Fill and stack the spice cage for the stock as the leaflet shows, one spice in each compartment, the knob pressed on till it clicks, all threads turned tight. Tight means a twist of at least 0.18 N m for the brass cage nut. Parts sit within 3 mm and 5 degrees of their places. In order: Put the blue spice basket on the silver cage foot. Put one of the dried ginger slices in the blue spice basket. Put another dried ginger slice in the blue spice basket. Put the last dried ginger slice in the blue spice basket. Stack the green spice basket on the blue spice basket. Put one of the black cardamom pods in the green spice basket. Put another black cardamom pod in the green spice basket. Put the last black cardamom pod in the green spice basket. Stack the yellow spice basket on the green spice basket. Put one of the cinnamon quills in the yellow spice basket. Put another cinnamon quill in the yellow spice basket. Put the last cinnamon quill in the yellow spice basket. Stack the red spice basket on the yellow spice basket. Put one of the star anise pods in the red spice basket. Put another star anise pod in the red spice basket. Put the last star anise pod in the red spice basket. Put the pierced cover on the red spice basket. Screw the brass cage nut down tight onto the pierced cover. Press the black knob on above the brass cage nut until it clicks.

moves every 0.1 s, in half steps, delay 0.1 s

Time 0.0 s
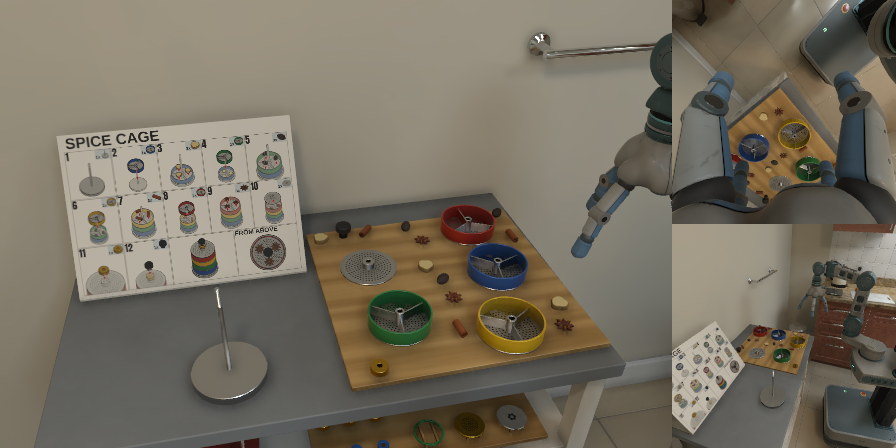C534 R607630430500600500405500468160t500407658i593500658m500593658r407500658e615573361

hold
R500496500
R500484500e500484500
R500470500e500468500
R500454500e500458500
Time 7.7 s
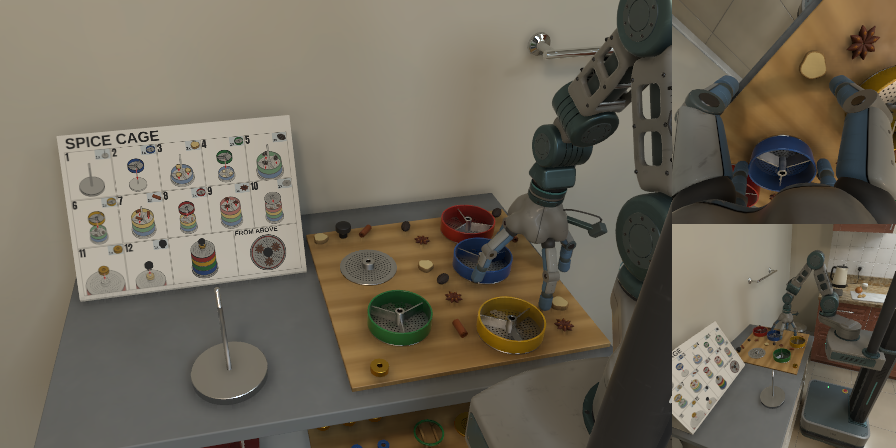C534 R583678472493600504403494476152t500415658i586500658m500586658r406500657e598552433

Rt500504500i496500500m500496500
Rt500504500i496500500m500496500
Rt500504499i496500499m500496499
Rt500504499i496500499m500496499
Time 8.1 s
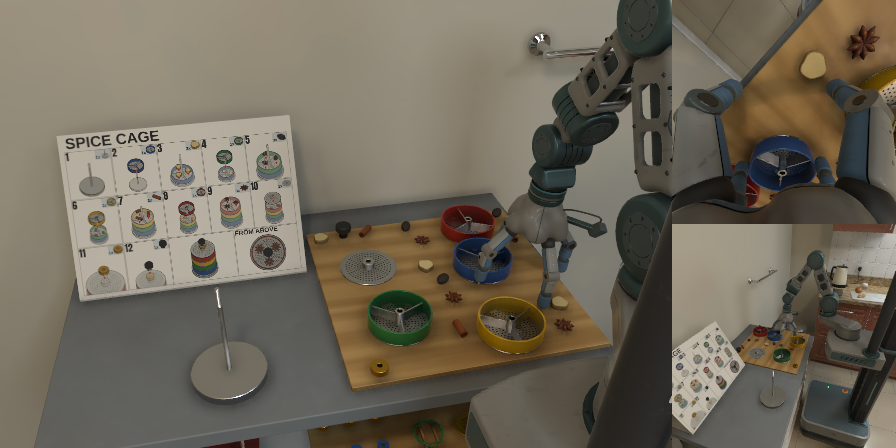C534 R583678472493600504403494476141t500420658i580500658m500581658r406500657e598552433

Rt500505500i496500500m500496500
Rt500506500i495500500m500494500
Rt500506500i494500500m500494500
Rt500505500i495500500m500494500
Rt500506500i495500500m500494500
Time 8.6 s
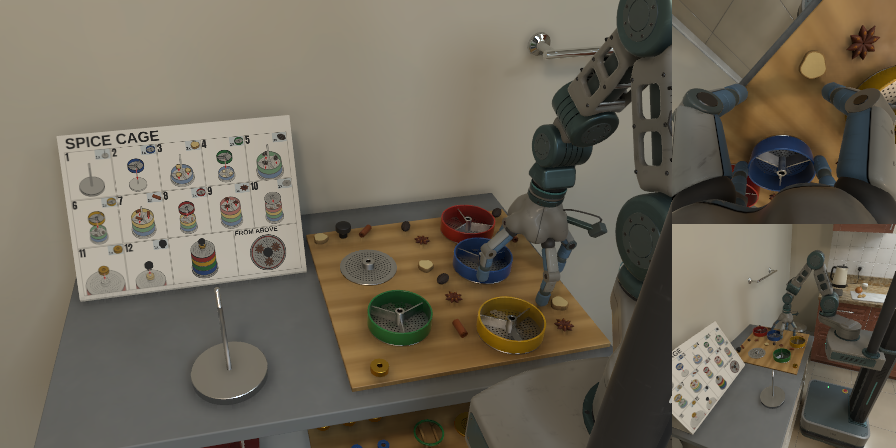C534 R583678472493600504403494476129t500428657i574500657m500576657r405500657e598552433

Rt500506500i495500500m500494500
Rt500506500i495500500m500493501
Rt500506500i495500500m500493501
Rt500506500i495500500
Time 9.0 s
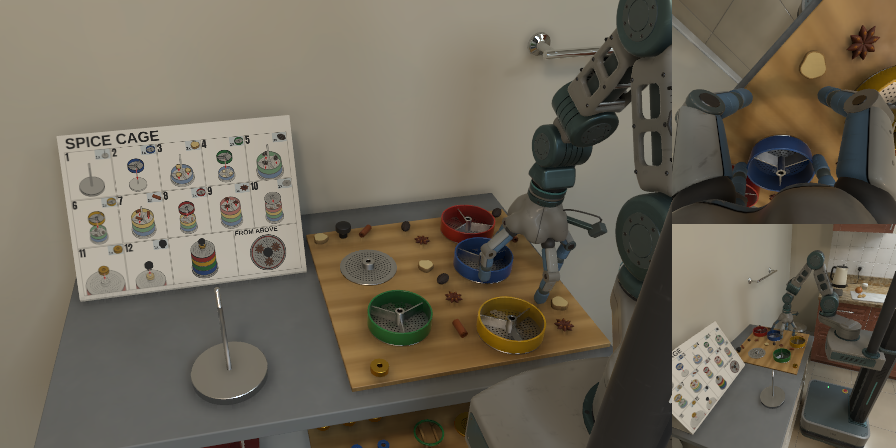C534 R583678472493600504403494476119t500435657i568500657m500573657r404500656e598552433

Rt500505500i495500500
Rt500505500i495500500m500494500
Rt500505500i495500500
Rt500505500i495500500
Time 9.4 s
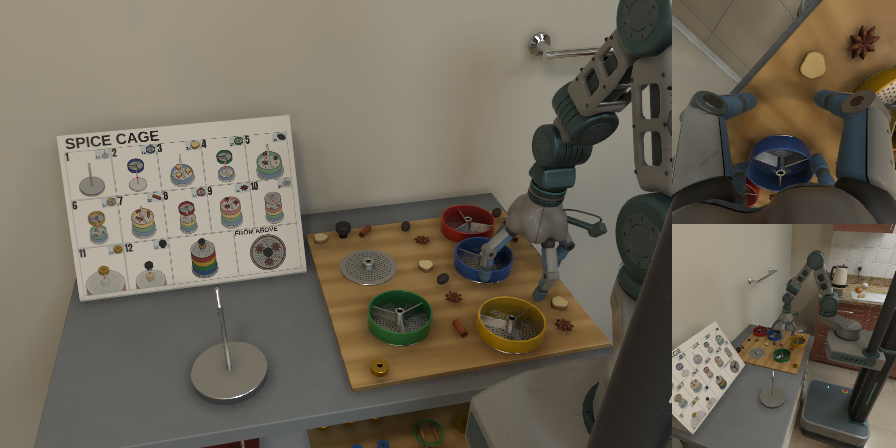C534 R583678472493600504403494476110t500442657i563500657m500571657r403500656e598552433

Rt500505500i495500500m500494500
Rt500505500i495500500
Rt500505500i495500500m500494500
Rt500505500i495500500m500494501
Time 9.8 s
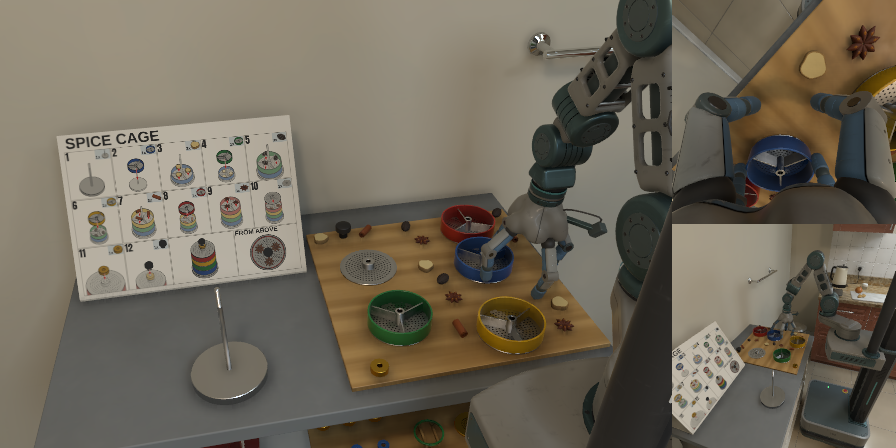C534 R583678472493600504403494476103t500448657i557500657m500570657r402500656e598552433

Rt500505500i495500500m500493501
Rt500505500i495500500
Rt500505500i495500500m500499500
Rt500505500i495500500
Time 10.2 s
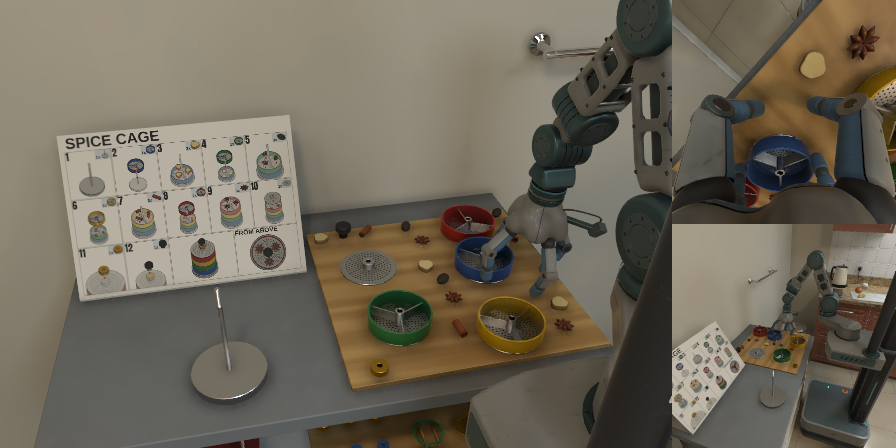C534 R583678472493600504403494476096t500455657i551500657m500569657r402500655e598552433

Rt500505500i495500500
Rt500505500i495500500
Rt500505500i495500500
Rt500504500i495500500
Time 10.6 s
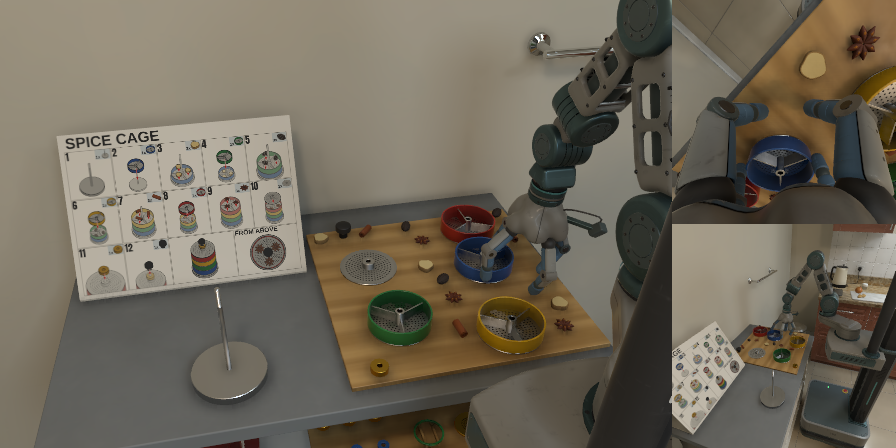C534 R583678472493600504403494476092t500460657i547500657m500571657r402500656e598552433

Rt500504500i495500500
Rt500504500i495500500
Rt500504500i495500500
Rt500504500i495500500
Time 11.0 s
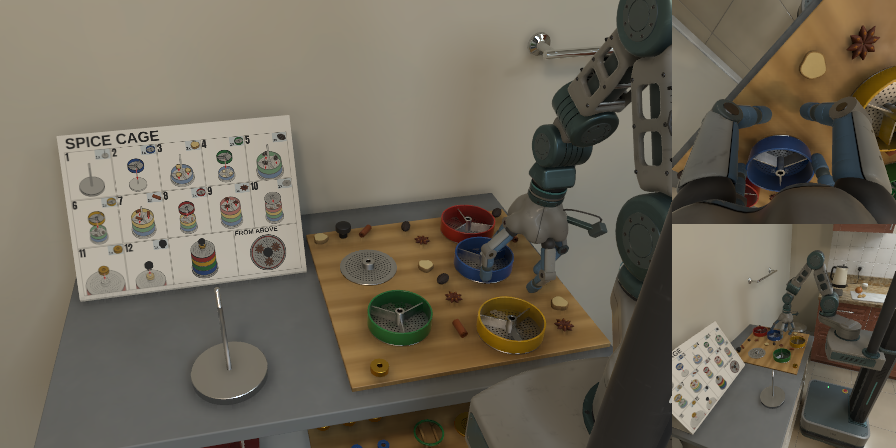C534 R583678472493600504403494476086t500466657i540500657m500571657r402500656e598552433

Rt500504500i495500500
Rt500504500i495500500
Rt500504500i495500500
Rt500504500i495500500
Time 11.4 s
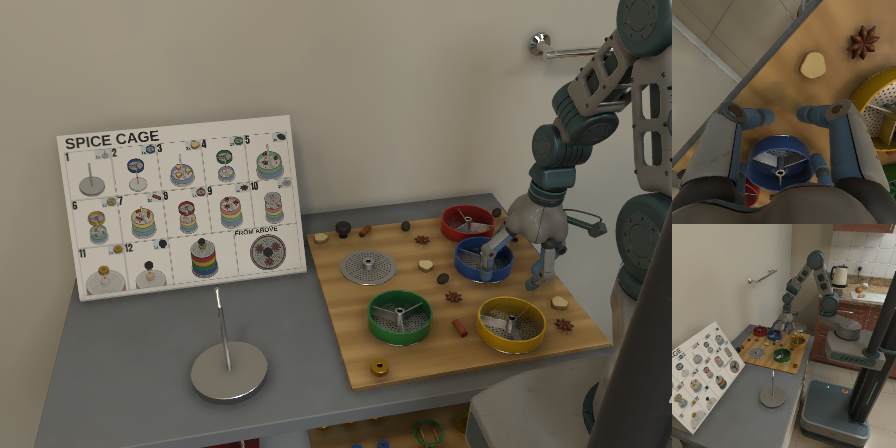C534 R583678472493600504403494476081t500471657i534500657m500571657r402500656e598552433

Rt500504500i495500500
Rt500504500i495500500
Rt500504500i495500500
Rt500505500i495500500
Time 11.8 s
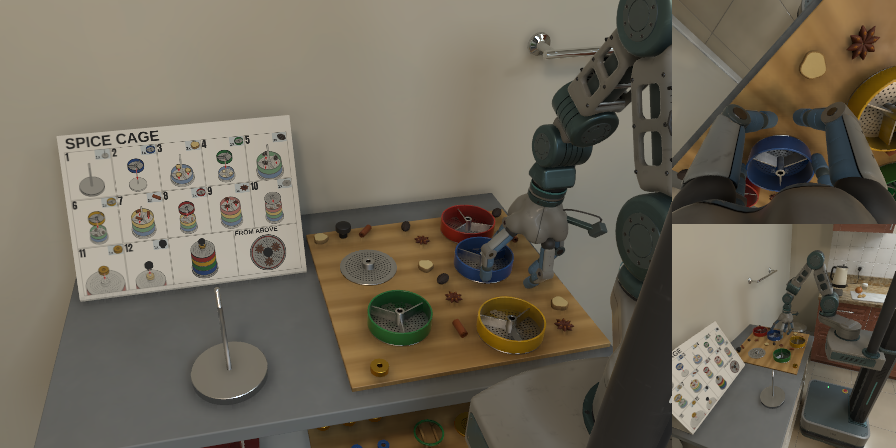C534 R583678472493600504403494476076t500476657i529500657m500571657r402500656e598552433

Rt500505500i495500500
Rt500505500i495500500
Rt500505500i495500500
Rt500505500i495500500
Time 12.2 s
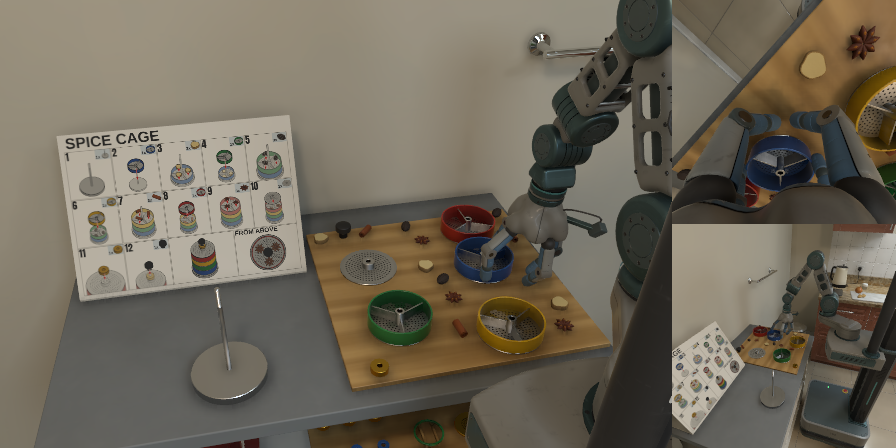C534 R583678472493600504403494476070t500482657i523500657m500571657r402500656e598552433

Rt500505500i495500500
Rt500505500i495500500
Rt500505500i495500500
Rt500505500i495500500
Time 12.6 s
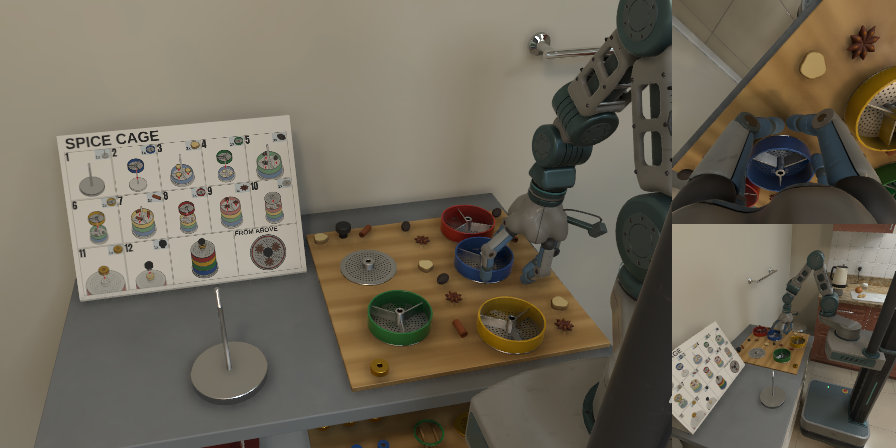C534 R583678472493600504403494476063t500489657i516500657m500571657r402500656e598552433

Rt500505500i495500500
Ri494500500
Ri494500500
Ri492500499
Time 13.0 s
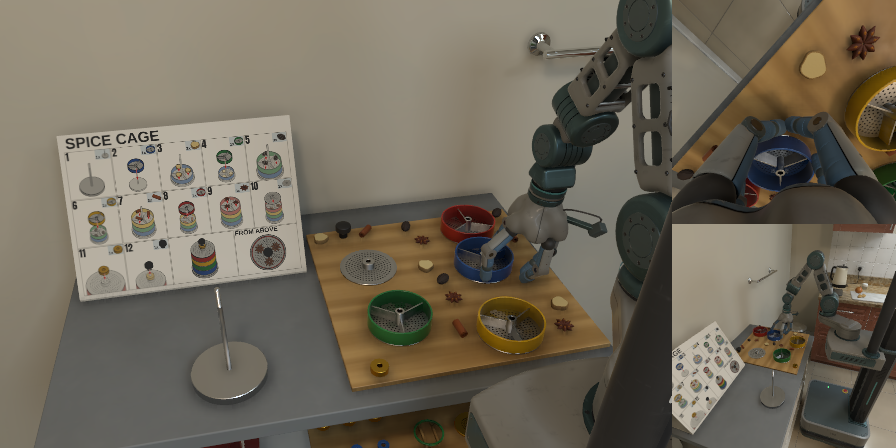C534 R583678472493600504403494476060t500492658i514500659m500571657r402500656e598552433

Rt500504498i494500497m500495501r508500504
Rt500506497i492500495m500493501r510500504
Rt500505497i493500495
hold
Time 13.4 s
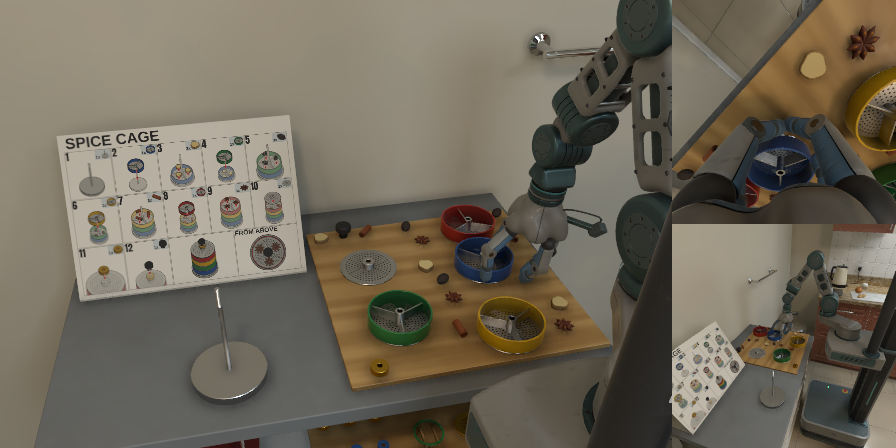C534 R583678472493600504403494476059t500493658i513500659m500571657r404500656e598552433

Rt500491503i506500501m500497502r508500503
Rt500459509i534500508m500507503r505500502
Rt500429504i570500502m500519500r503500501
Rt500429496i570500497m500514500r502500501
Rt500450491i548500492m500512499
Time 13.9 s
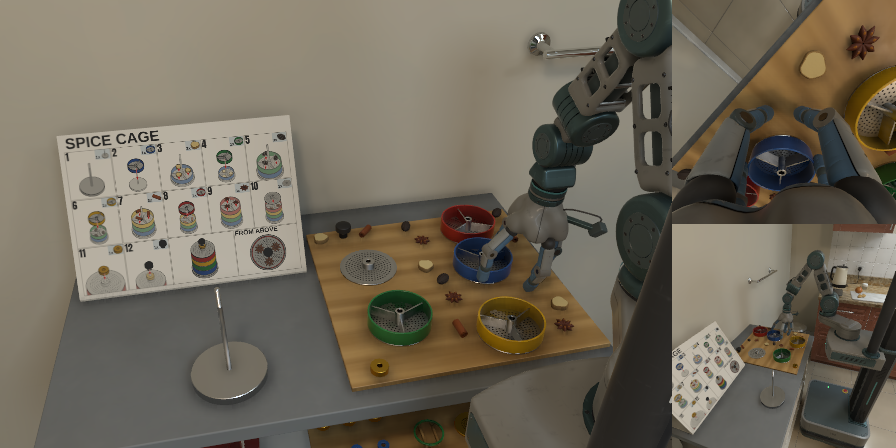C534 R583677472493600504403494476125t500440666i559500666m500584659r406500657e598551433

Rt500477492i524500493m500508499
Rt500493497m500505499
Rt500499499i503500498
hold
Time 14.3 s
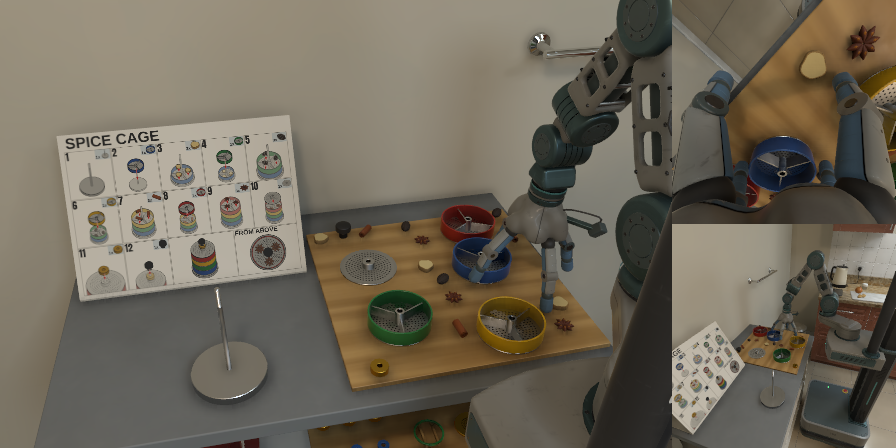C534 R583678472493600504403494476160t500406657i593500658m500593658r406500657e598552433

R500482500500502500500
R498456499500506500500
R490438499500522500500
R477436499500544500500
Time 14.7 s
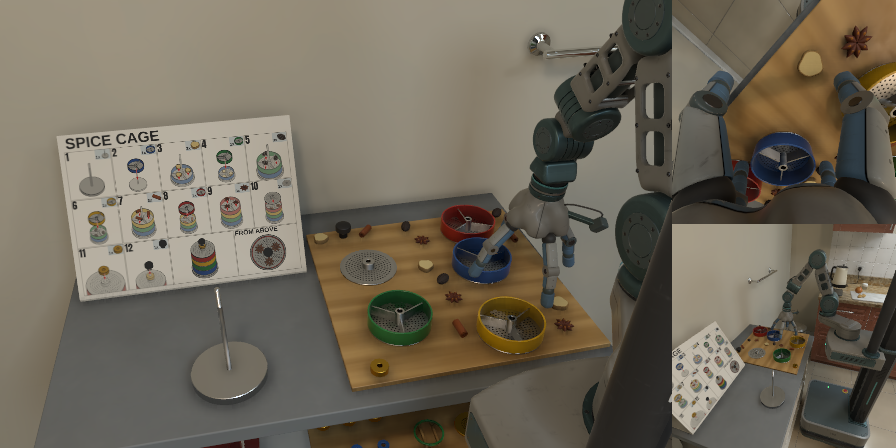C534 R583674472493600505403494478160t500406657i593500657m500594657r407500658e599550429

R466444499500558500500e492484453
R460456499500562500500
R460472499500562500500
R462486500500560500500
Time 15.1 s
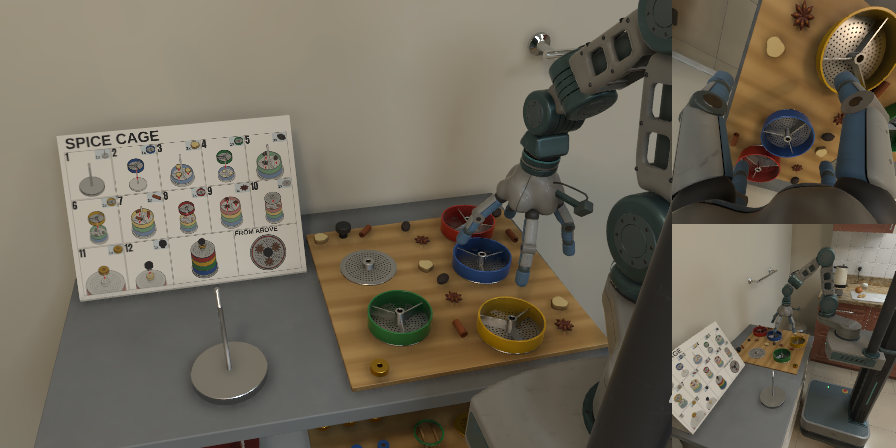C534 R576661472495600508403494522160t500406657i593500657m500594657r407500658e596546417

R470504501498548499500
R483520501500536500500
R491520501500522500500
hold
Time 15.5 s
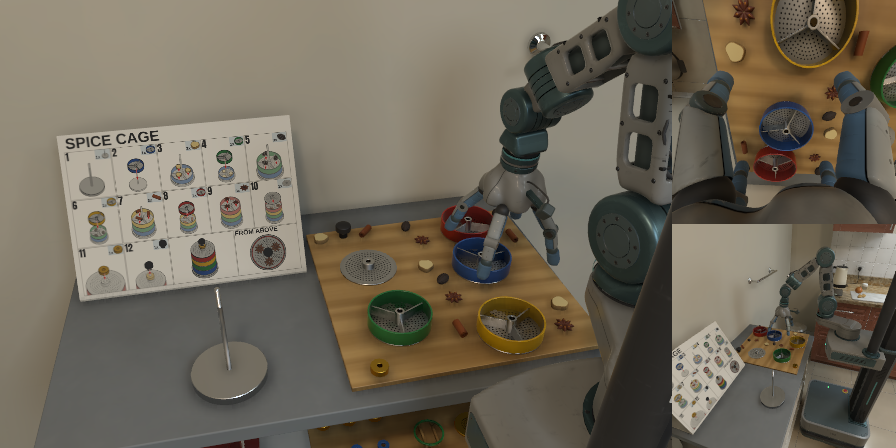C534 R571662472498600509414494551160t500406657i593500657m500594657r407500658e591546419

R500500500
hold
hold
R496514499500502500500
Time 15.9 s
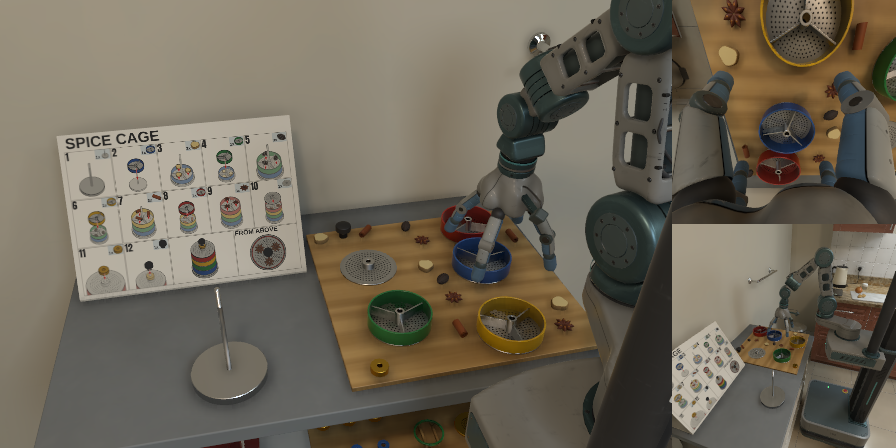C534 R571663472498600508416494554160t500406657i593500657m500594657r407500658e590546420

R492534497
R492548497500502500500
R496552499
R500548500
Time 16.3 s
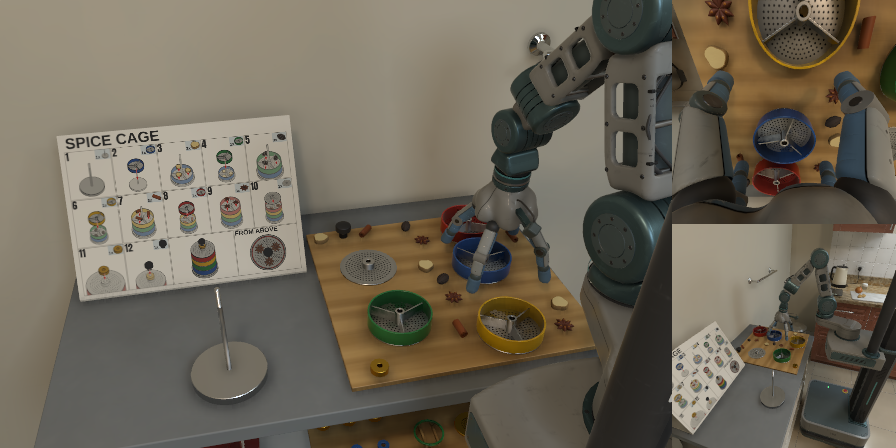C534 R569672472499600508417494555160t500406657i593500657m500594657r407500658e586549427

R500542500
R500526500502502501500
hold
hold
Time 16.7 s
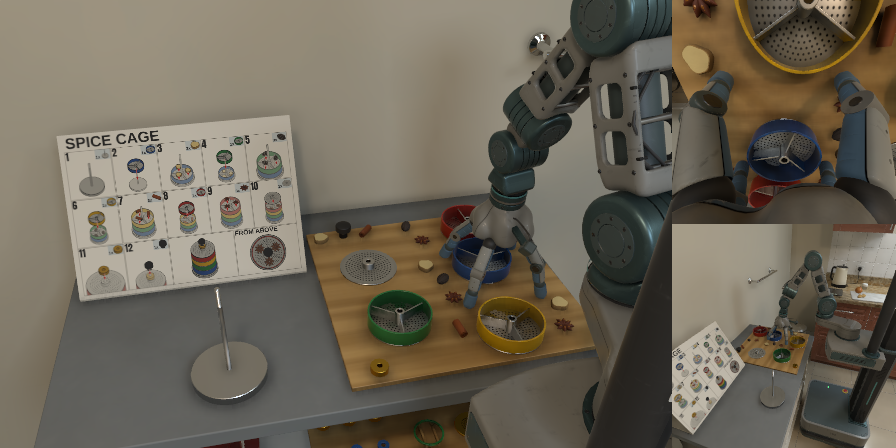C534 R569678472499600509417494556160t500406657i593500657m500594657r407500658e584551432

hold
Rt500502500i497500500m500497500r502500500
R500500500t500506500i494500500m500495500r505500500
Rm500495500
Rt500505500i495500500m500495500r504500500
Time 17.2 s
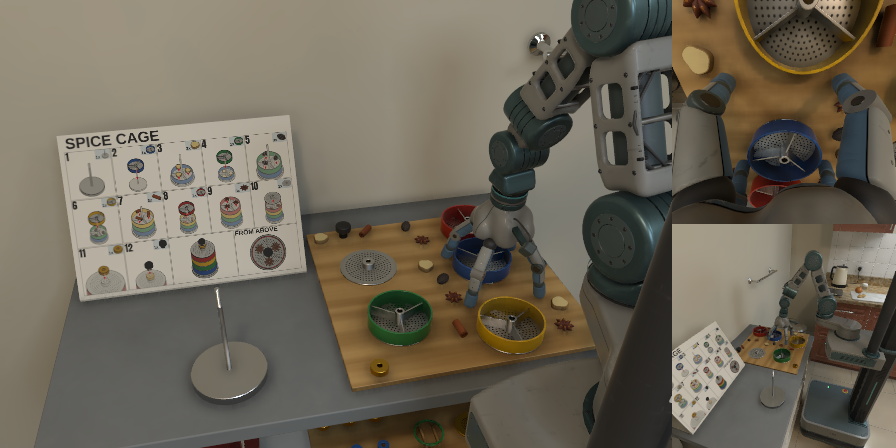C534 R569678472498600509417494556160t500411657i589500657m500590658r410500658e584551432

Rt500505500i495500500m500495500r504500500
Rt500505500i495500500m500495500r504500500
Rt500505500i495500500m500501500r499500500
Rt500505500i495500500
Rt500505500i495500500
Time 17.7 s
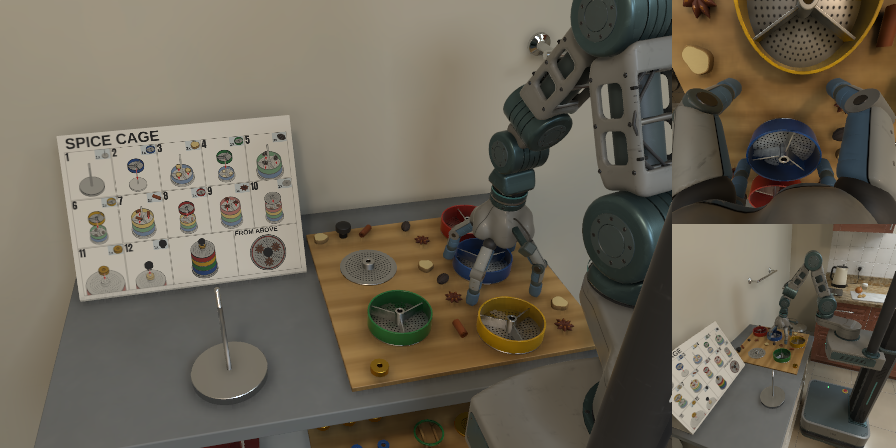C534 R569678472498600509417494556148t500421657i579500658m500588657r412500658e584551432

Rt500505500i495500500
Rt500505500i495500500
Rt500505500i495500500
Rt500505500i495500500
Rt500505500i495500500
Rt500505500i495500500
Rt500505500i495500500
Rt500505500i495500500
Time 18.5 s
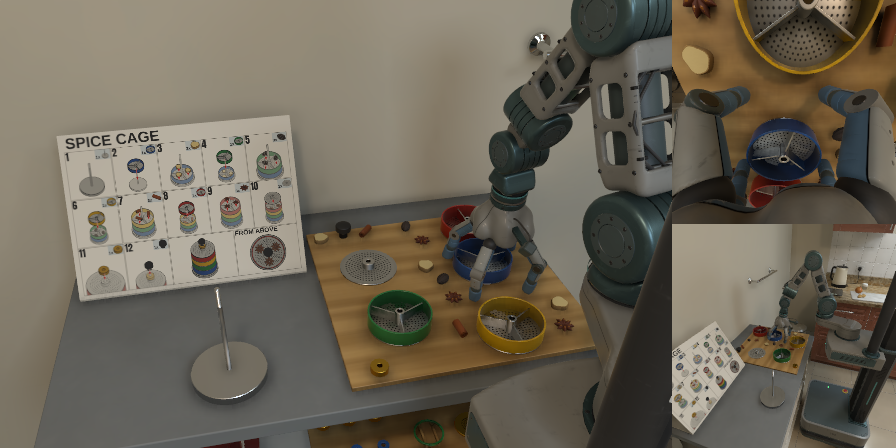C534 R569678472498600509417494556136t500433657i569500658m500588657r411500658e584551432

Rt500505500i495500500
Rt500505500i495500500
Rt500505500i495500500
Rt500505500i495500500
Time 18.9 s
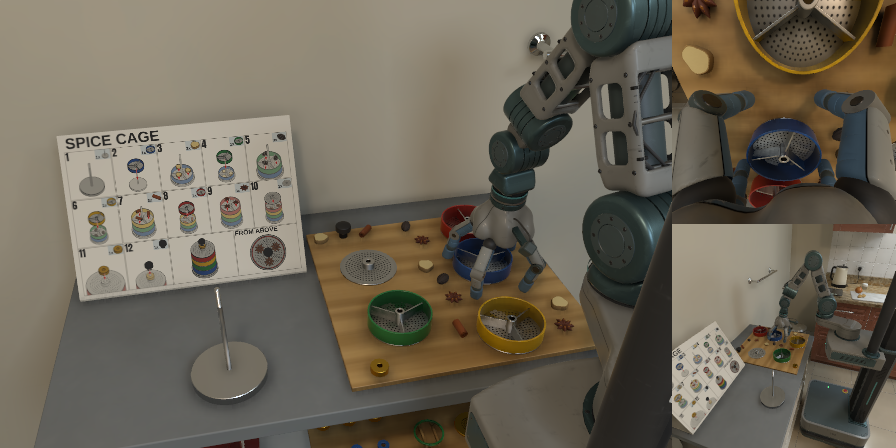C534 R569678472498600509417494556130t500439657i563500658m500588657r411500658e584551432

Rt500505500i495500500
Rt500505500i495500500
Rt500505500i495500500
Rt500505500i495500500
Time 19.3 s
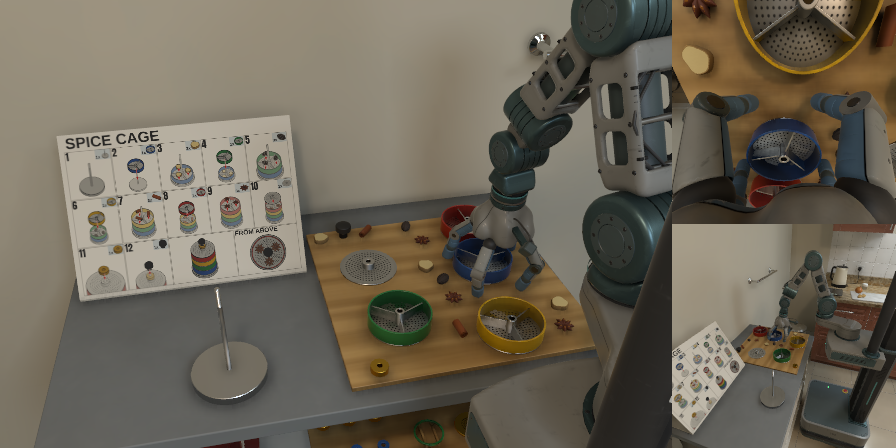C534 R569678472498600509417494556124t500445657i557500658m500588657r411500658e584551432

Rt500505500i495500500
Rt500505500i495500500
Rt500505500i495500500
Rt500505500i495500500
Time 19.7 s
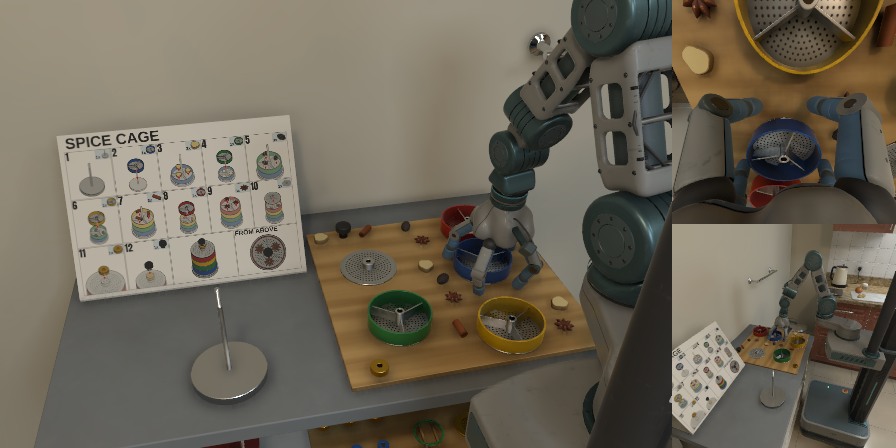C534 R569678472498600509417494556118t500451657i552500658m500588657r411500658e584551432

Rt500505500i495500500
Rt500505500i495500500
Rt500505500i495500500
Rt500505500i495500500
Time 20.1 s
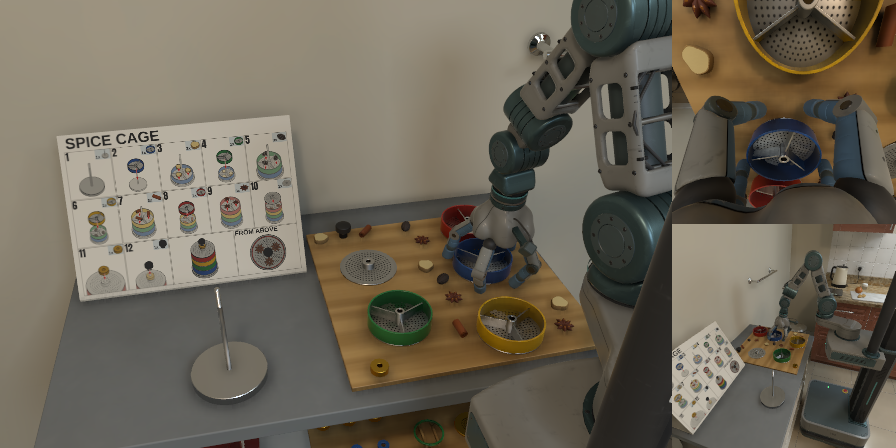C534 R569678472498600509417494556111t500458657i546500658m500588657r411500658e584551432

Rt500505500i495500500
Rt500505500i495500500
Rt500505500i495500500
Rt500505500i495500500
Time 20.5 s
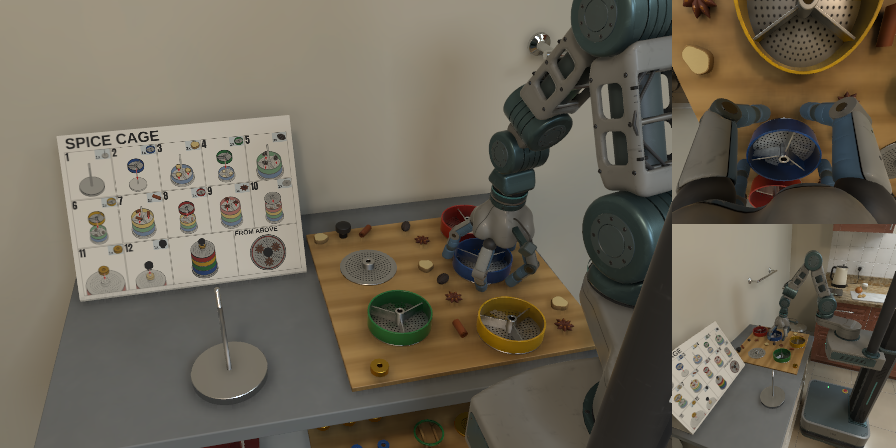C534 R569678472498600509417494556105t500464657i540500658m500588657r411500658e584551432

Rt500505500i495500500
Rt500505500i495500500
Rt500505500i495500500
Rt500505500i495500500
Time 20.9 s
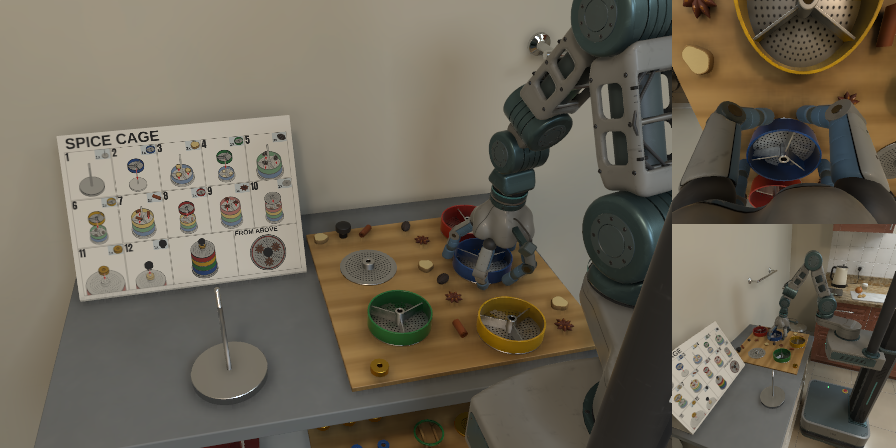C534 R569678472498600509417494556099t500470657i535500658m500588657r411500658e584551432

Rt500505500i495500500
Rt500505500i495500500
Rt500505500i495500500
Rt500505500i495500500
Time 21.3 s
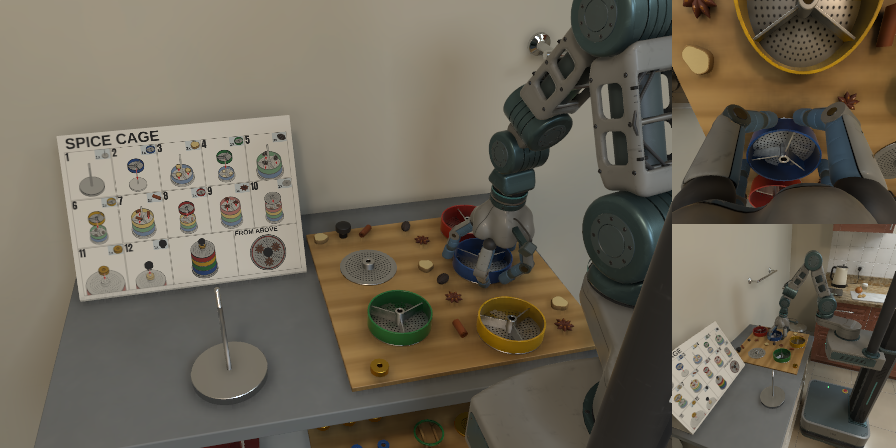C534 R569678472498600509417494556092t500477658i528500658m500588657r411500658e584551432

Rt500499500i495500500
Rt500499500i495500500
Ri495500500
Ri495500500
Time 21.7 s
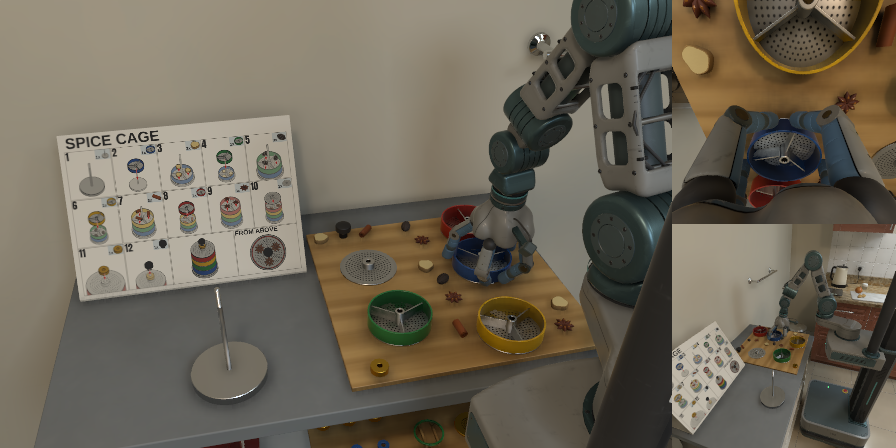C534 R569678472498600509417494556093t500477658i523500658m500588657r411500658e584551432

Ri497500500
Rt500505498i494500497m500492502r507500502
Rt500509496i488500494m500484504r515500504
Rt500512494i482500490m500477504r523500504
Rt500510495r522500504
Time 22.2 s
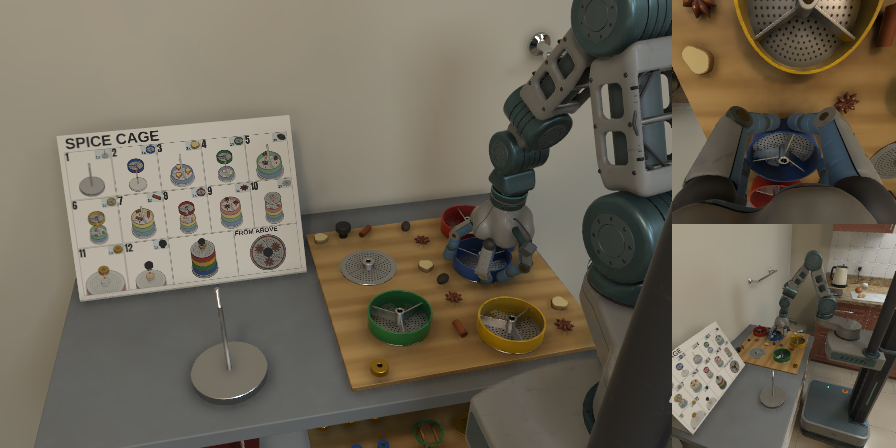C534 R569678472498600509417494556086t500480656i519500657m500586658r413500658e584551432

Ri484500492m500479504
Rt500505498i488500494
R497488497498502499500t500503499i490500494
R491468495498504499500m500480504r521501504
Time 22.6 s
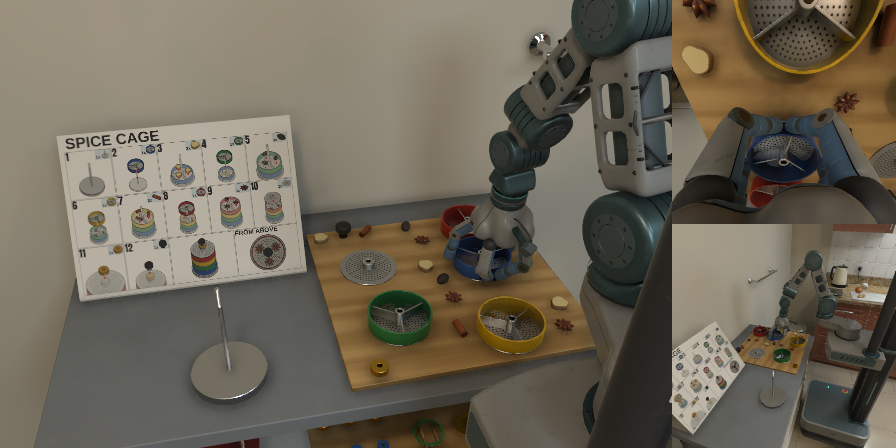C534 R569677471499600509418494556082t500484654i515500655m500586658r414500658e584550431

R473450487500508500500i490501495r521501504
R450440473500512500500i490501495m499480504r521501504
R432440463500514500500i490501495m499479504r521501504
R423446458500516500500i490501495m499479504r521502504
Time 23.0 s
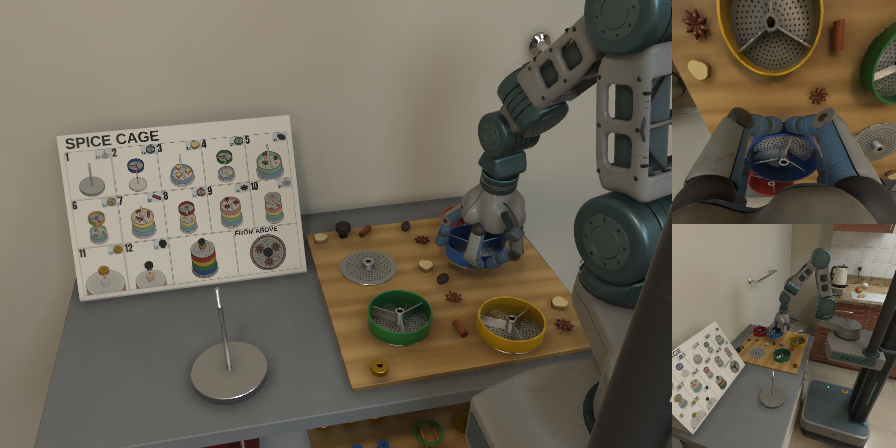C534 R560665466499600509423493563082t500484654i516500655m500586658r414500658e584546419

R420450456498514499500t500503499i490502495m499480504r521502504
R416454455498514499500i490502495m499480504r520502504
R416458455500514500500i490502495m498480504r520502504
R414460454500512500500i491502495m498480504r520503504
